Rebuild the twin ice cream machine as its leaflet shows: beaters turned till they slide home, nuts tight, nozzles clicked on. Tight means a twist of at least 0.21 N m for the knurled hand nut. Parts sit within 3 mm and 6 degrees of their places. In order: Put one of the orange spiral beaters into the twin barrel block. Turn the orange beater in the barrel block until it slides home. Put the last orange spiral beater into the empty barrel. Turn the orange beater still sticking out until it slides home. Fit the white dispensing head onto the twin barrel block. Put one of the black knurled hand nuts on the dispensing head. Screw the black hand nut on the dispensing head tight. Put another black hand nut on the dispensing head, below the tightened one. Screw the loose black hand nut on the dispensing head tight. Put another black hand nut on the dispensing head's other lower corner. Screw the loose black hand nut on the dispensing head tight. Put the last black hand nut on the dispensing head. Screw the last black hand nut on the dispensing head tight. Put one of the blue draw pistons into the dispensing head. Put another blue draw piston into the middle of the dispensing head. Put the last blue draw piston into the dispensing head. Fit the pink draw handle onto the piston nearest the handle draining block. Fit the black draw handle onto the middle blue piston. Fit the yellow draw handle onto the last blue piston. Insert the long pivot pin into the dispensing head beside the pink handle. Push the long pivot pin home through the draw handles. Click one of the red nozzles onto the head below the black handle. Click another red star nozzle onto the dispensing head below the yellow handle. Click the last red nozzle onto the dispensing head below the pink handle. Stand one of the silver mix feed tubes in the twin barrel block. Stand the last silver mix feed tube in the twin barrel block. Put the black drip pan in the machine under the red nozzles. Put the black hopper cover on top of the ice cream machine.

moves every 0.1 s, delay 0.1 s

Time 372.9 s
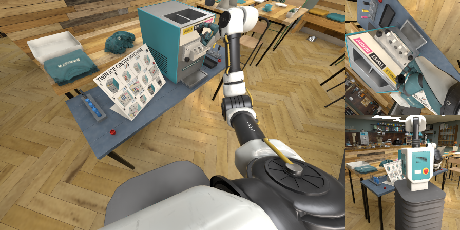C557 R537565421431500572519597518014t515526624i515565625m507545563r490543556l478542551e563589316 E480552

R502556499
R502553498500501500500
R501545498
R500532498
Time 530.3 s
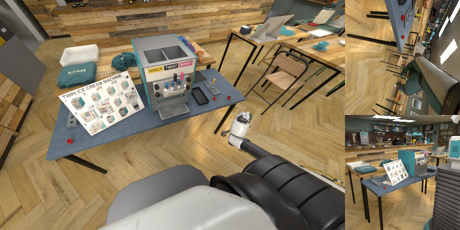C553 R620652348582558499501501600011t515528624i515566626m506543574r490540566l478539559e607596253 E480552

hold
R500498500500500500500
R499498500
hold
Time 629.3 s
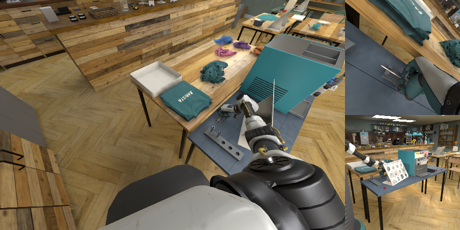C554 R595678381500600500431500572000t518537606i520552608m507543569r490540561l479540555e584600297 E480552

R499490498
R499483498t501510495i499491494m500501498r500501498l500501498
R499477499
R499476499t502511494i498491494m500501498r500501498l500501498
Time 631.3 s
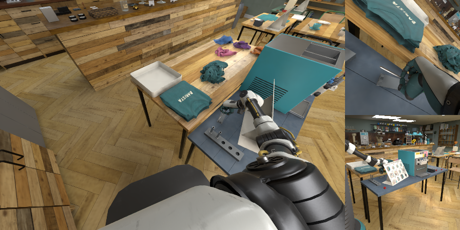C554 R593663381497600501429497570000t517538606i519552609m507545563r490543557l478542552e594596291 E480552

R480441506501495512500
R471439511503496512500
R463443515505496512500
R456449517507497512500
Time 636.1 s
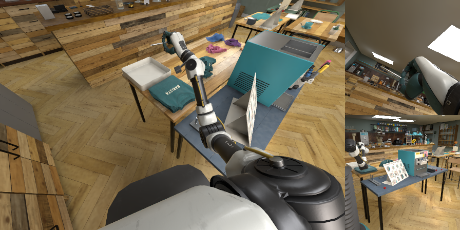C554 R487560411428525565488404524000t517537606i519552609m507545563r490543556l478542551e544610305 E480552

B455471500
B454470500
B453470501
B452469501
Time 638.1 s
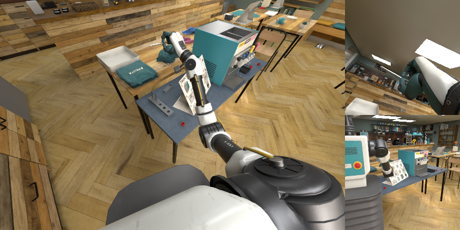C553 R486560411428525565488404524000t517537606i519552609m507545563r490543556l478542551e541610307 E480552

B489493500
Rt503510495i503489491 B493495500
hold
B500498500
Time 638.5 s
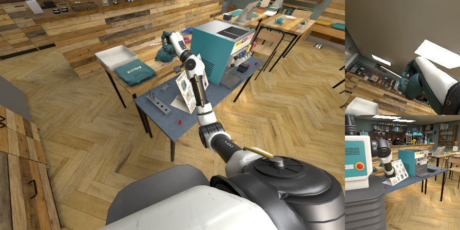C553 R486560411428525565488404524000t518537607i519552609m507545563r490543556l478542551e541609307 E480552

B502494500
B502489500
B503485500
B503481499
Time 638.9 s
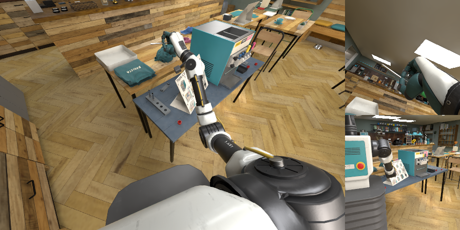C554 R487561411428525565488404525000t518537607i519552608m507545563r490543556l478542551e544609307 E480552

B504476499
B505472500
B506468500
B506464499
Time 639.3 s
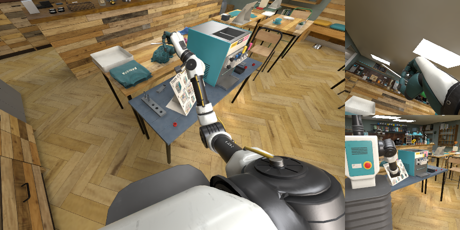C553 R487560411428525565488404525000t518537607i519552608m507545563r490543556l478542551e544609308 E480552

B507461499
B507457499
B508454499
B508451499
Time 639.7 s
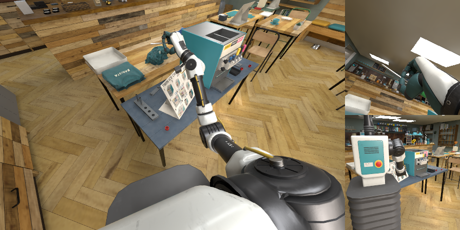C554 R487560411428525565488404525000t518537607i519552608m507545563r490543556l478542551e545609308 E480552

B509448499
B510445499
R499498498 B510442499
B510441499
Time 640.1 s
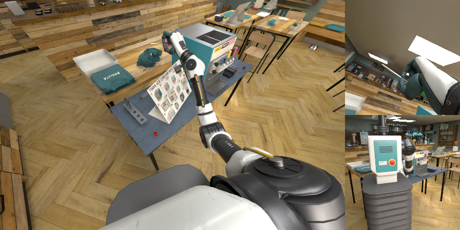C553 R487560411428525565488404525000t518537607i519552608m507545563r490543556l478542551e545609309 E480552

B511439499
B511436499
B511435498
B511434498
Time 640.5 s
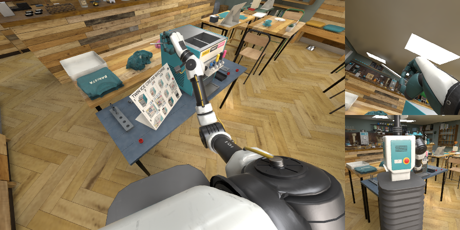C554 R487561411428525565488404525000t518537607i519552608m507545563r490543556l478542551e545610308 E480552

B511433499
B511434499
B512434499
B512435499
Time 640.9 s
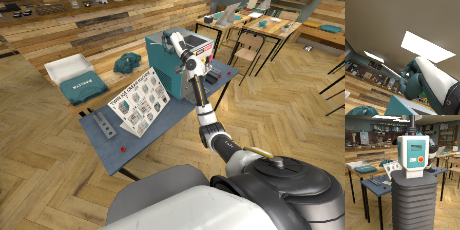C554 R486561411428525565488404525000t518537607i519552608m507545563r490543556l478542551e544610308 E480552

B511433498
B511434498
B511435499
B511438499
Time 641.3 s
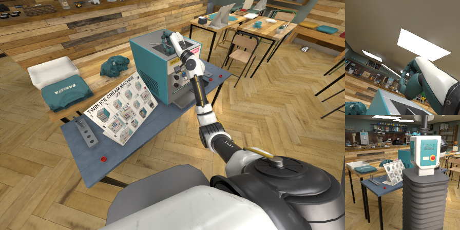C554 R486560411428525565488404525000t518537607i519552608m507545563r490543556l478542551e544610308 E480552

B511439499
B510441499
B509443499
B509445499
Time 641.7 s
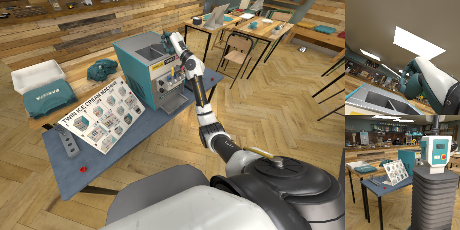C554 R486561411428525565488404525000t518537607i519552608m507545563r490543556l478542551e544610308 E480552

B509448499
B509451499
B508455499
B507458499
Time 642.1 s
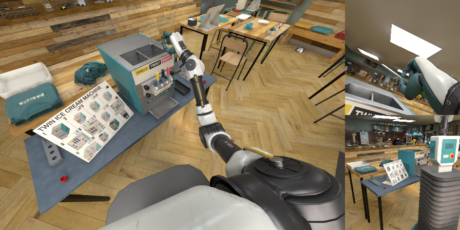C554 R486561411428525565488404525000t518537607i519552608m507545563r490543556l478542551e543610307 E480552

B507461499
B506464499
B505469499
B505473499
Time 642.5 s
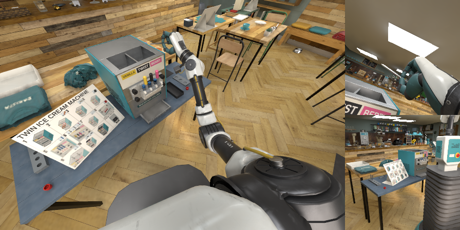C554 R486561411428525565488404525000t518537607i519552608m507545563r490543556l478542551e542610307 E480552

B504477500
B503482500
B502486500
B502490500
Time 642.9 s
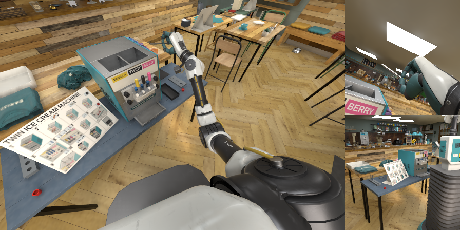C554 R486561411428525565488404525000t518537607i519552608m507545563r490543556l478542551e541610307 E480552

Rt501510495 B501495500
hold
hold
hold
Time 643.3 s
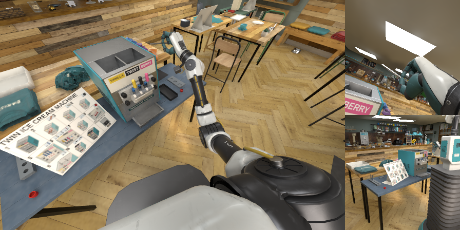C554 R486561411428525565488404525000t518537607i519552608m507545563r490543556l478542551e541610306 E480552

hold
hold
R499511498
R498527497
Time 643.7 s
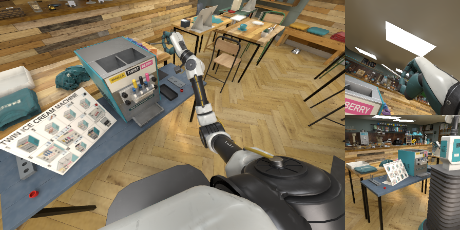C554 R486561411428525565488404524000t518537607i519552608m507545563r490543556l478542551e542610306 E480552

R496546497
R496558497500499500500
R497563496
R497562496
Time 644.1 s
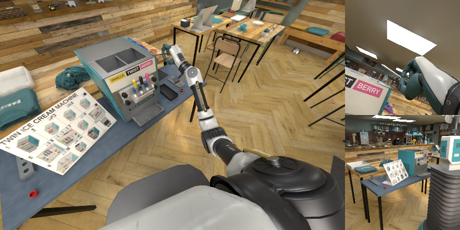C554 R485581411428525564488404525000t518537607i519552608m507545563r490543556l478542551e547614301 E480552

R496563496
R496564496
R497554497501499500500
R498540497
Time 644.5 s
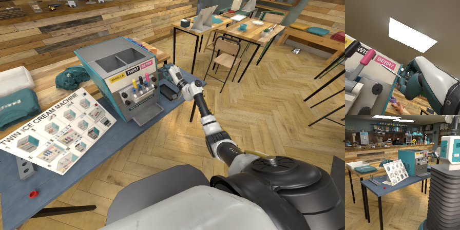C554 R484607410428526564488404525000t518537607i519552608m507545563r490543556l478542551e548615299 E480552

R498522498
hold
hold
hold
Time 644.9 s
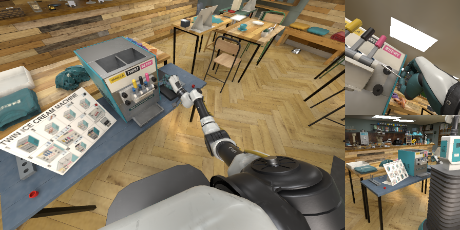C554 R484615409427525564488404524000t518537607i519552608m507545563r490543556l478542551e548615300 E480552

R500498498
hold
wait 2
R499498499501499499500
R498498499502497497500
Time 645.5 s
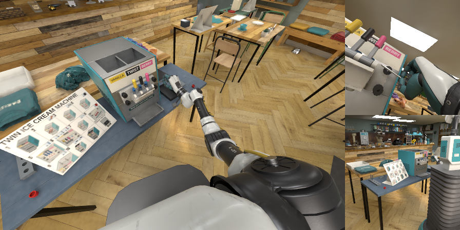C554 R484615409427525564488404524000t518537607i519552608m507545563r490543556l478542551e548614300 E480552

R498497500503496496500
R498497500505495495500
R499497500505495495500
R498497499505495495500
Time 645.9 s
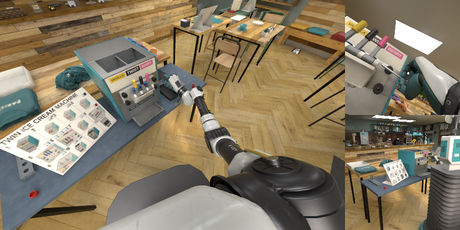C554 R483615410425526561481403517000t518537607i519552608m507545563r490543556l478542551e547612303 E480552

R498497499504495495500
R498497499504496497500
R499498499502498498500
hold
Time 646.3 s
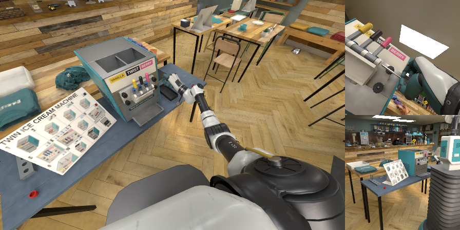C554 R483615410423527558475404512000t518537607i519552608m507545563r490543556l478542551e547610306 E480552

hold
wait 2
Rt500511495i503489491
hold
hold
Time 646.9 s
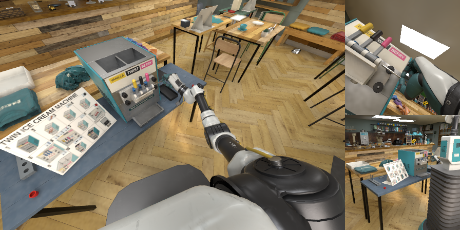C554 R483615410423527558475404512000t518537607i519552608m507545563r490543556l478542551e547610306 E480552

R499497498501501500500
R499497497501502500500
R498497495501502500500
R497497495501502500500
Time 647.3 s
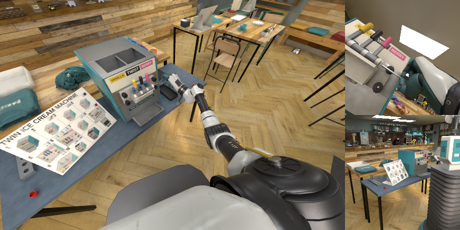C554 R483615409424527559475404511000t518537607i519552608m507545563r490543556l478542551e547611305 E480552

R497498496
R497498496
R497498496
R497498496
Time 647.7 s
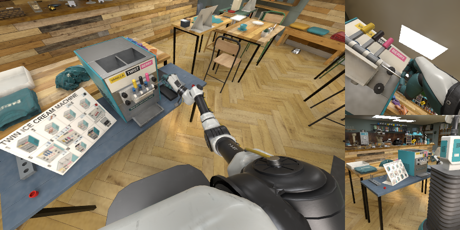C554 R482614408425526561475404511000t518537607i519552608m507545563r490543556l478542551e547612303 E480552

R497498496
R497498496
R496498495
R496498495
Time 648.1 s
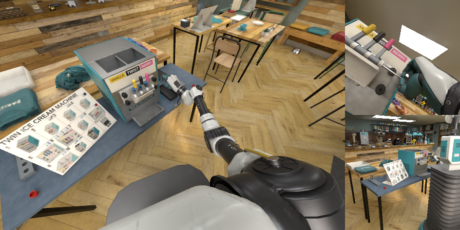C554 R481615407425526561476404511000t518537607i519552608m507545563r490543556l478542551e547613302 E480552

R495498494
R495498494
R495498494
R495498495
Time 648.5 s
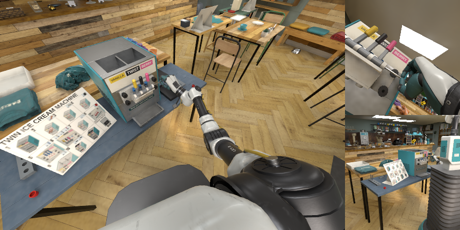C554 R479615405425526561476404511000t518537607i519552608m507545563r490543556l478542551e546614301 E480552

R495498495
R495498494
R495498494
R495498494
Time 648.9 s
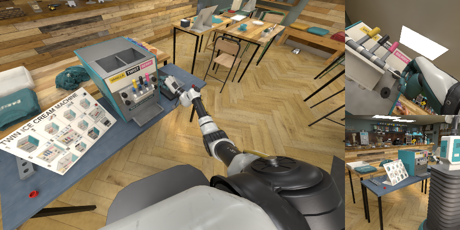C554 R477615404425526561475404511000t518537607i519552608m507545563r490543556l478542551e546615299 E480552

R494498494
R495499494
R495498495
R495498495
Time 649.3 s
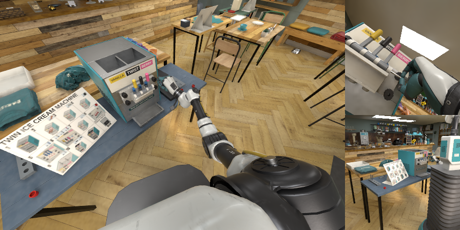C554 R475615402425526561476404511000t518537607i519552608m507545563r490543556l478542551e545617298 E480552

R495498494
R495498494
R495497494
R495498494
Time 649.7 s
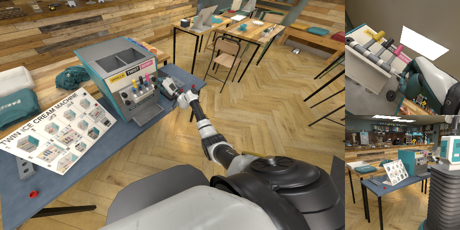C554 R474615401425526561475404511000t518537607i519552608m507545563r490543556l478542551e544618296 E480552

R495498494
R495498494
R495498494
R496498495
